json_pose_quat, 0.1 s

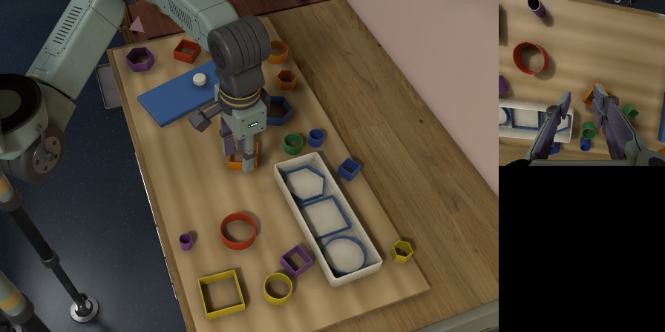R 585 -128 1000, 1 0 -100, -15 99 0, 38. Base. Camera 402 -672 1727, 21 56 -80, 94 -34 1
{"arm": {"position": [0.585, -0.128, 1.000], "rotation": [0.003, -0.077, 0.997, 0.000], "gripper": 0.038}, "base": [0.000, 0.000, 0.000]}

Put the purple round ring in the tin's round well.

{"arm": {"position": [0.543, -0.157, 1.003], "rotation": [-0.002, -0.090, 0.996, 0.000]}}
